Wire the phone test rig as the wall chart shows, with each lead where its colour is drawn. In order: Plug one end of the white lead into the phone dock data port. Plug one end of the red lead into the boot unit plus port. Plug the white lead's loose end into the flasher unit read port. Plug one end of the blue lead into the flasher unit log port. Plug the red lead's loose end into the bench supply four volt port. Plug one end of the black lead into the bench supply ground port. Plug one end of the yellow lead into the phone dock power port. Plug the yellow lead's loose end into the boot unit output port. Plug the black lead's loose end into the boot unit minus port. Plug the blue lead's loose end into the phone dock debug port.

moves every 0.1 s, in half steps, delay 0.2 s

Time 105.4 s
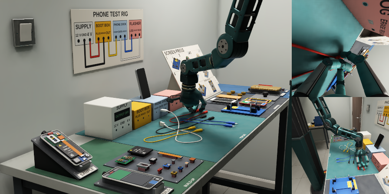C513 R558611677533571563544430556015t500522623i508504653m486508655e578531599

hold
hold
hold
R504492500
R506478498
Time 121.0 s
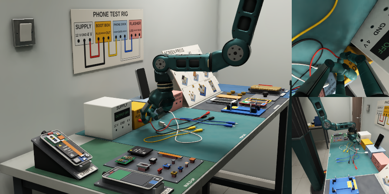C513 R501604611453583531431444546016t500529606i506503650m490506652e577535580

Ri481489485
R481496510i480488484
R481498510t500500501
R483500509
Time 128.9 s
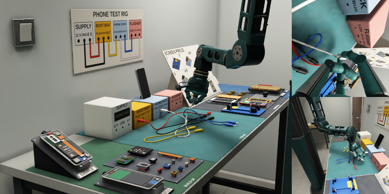C513 R553599667491579561526443578018t500529606i510506653m490506653e589536585

R530518546507510514500
R527518540505508512500
R523514532505506510500
R513508519502504506500
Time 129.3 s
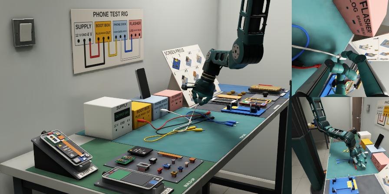C513 R561603677488576565539444573018t500530606i510506653m490506653e589535589

hold
hold
hold
hold
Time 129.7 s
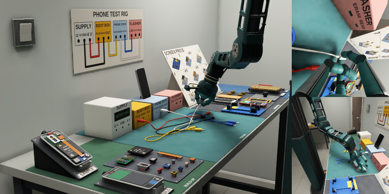C513 R563604681487574566543444571018t500530606i510506653m490506653e590535593

R500500500
hold
R498506496504502504500
R491516491511504511500
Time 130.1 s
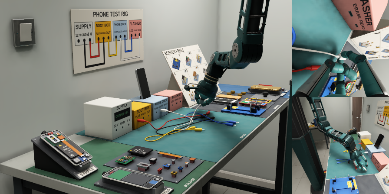C513 R563604681487574566543444571018t500530606i510506653m490506653e590535592

R487524487515504515500
R487526487515504515500
R491518491511504511500
R496508494
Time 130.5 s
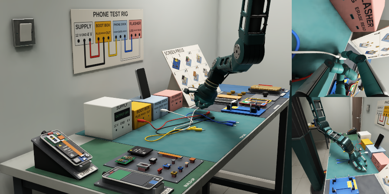C513 R561608679484568572549442566018t500530606i510506653m490506653e590535589

R498500498502500502500
R500500500
hold
hold
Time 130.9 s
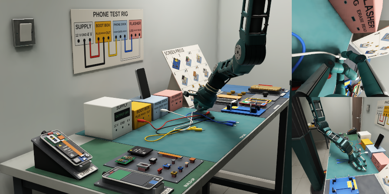C513 R560609678482564574552442563018t500529606i510506653m490506653e591536587

Ri495497496m504497497
Ri510506499m490506499
Rt500500501m490506499
Ri510506498m490506498
Ri511506500m489507500
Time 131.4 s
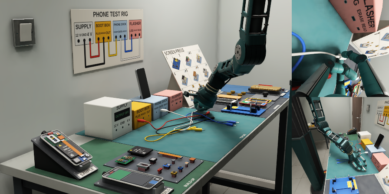C513 R560609678482564574552442563021t500530606i512507652m488507653e591536587

Ri506503501m493504501
hold
Ri500500501m500500501
hold
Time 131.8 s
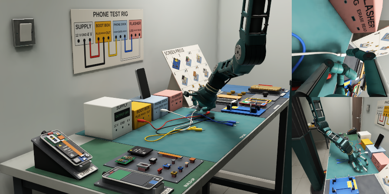C513 R560609678482564574552442563041t500530607i524514652m475514652e591536587

Ri499499500
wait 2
Rt500488525m502499500
Rt500476535m503498499
Rm504498499
Rt500486514m503498499
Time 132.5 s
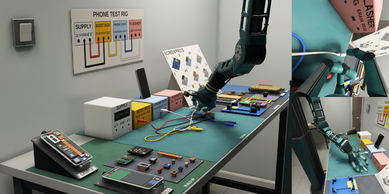C513 R560609678482564575552442563039t500527614i524514652m475514653e591536587

Rt500494507m500500499
Rt500498502m498501500
Rt500501497
Rt500494500
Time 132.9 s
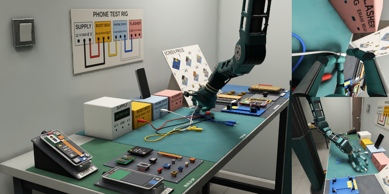C513 R560609678482564574552442563021t500505643i524514652m479512652e591536587

Rt500499498
Rt500503495
Rt500505494
Rt500505495
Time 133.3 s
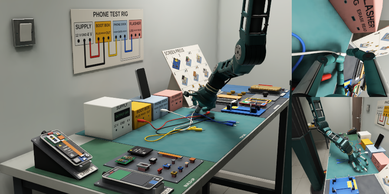C513 R560609678482564574552442563021t500503642i524514652m477513652e591536587

R500500500498500498500t500502499
R500500502492498495500t500500501
R500500506485494487500t500499502
R503500508476492478500t500499502
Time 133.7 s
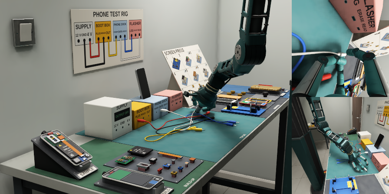C513 R560609678482565574551442563025t500508636i524514652m477513652e591536587

R503500510468490472500t500499502
R501500510466492471500t500499502
R497500510468494470500
R491502509476498474500t500499502
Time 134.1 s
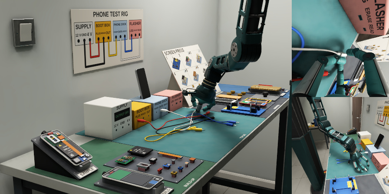C513 R561610679489578562540447575024t500507638i524514652m477513652e588534596

R485502507486500477500
R480504504498500478500t500499502
R480502506506500479500t500500499
R484504503513498483500t500501496
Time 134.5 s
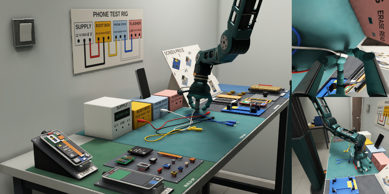C513 R559611681504588547528454584024t500506641i524514652m477513652e582528610

R488504503517496489500t500496499
R494504500512498495500t500498498
Rt500496499
Rt500496498
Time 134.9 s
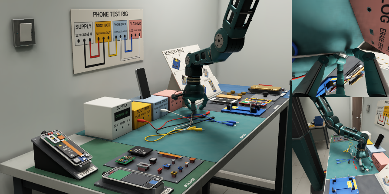C513 R556611682514583554521444580024t500507637i524514652m477513652e577528609

Rt500497498
Rt500501496
Rt500505493
Rt500509490
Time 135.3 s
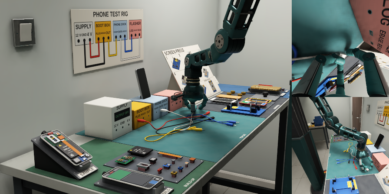C513 R556611682514582556521443579022t500504634i524514652m477513652e577528609

Rt500507496
Rt500501505
Rt500497510
Rt500496509
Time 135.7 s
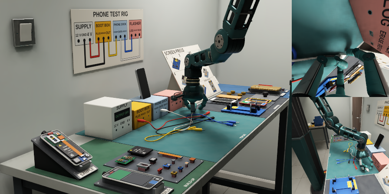C513 R556611682514582556521443579027t500512625i524514652m477513652e577528609

Rt500497507
Rt500497505
Rt500497503
Rt500497500
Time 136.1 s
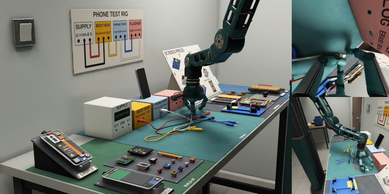C513 R556611682514582556521443579025t500509637i524514652m477513652e577528609

Rt500498497
Rt500495499
R500504500t500494500
Rt500495499
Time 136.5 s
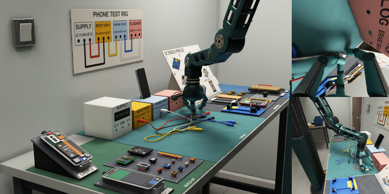C513 R556611682514582556521443579024t500507636i524514652m477513652e577528609

R500504500502500498500t500498497
R498504502508502497500t500503494
R498504502512502497500t500508491
R498502504514502497500t500511490
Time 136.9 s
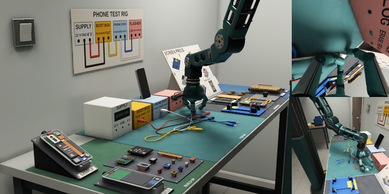C513 R556611682514582556520442579022t500504633i524514652m477513652e577528609

R498502504512502497500t500506499
R500502502508502497500t500499508
Rt500495511
Rt500494510
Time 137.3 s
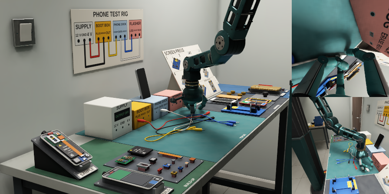C513 R556611683517576562520435574028t500514624i524514652m477513652e577529606

Rt500491511
Rt500488511
Rt500487509
Rt500487507
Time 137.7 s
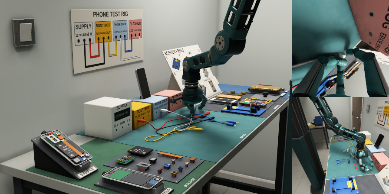C513 R556611683518575563520434572026t500510635i524514652m477513652e577529606

Rt500490505
Rt500493503
Rt500499500
Rt500503494
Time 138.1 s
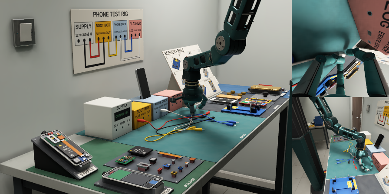C513 R556611682518575563520434573022t500504638i524514652m477513652e577529605

Rt500505494
R498506506498498500500t500505493
R496504506492490503500t500504493
R496502506490488503500t500502494
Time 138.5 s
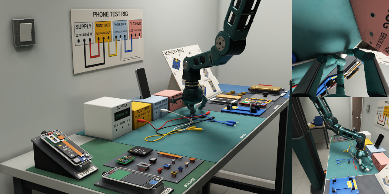C513 R556611682518576563520435573024t500508632i524514652m477513652e577529605

R498502504494492500500
Rt500498501
Rt500496508
Rt500495511i501501501
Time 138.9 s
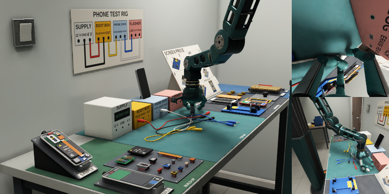C513 R555612683513579560516439577027t500512624i523513652m477513652e577528608

Rt500493513
R500502500t500493512
Rt500494510
Rt500496506i499500499
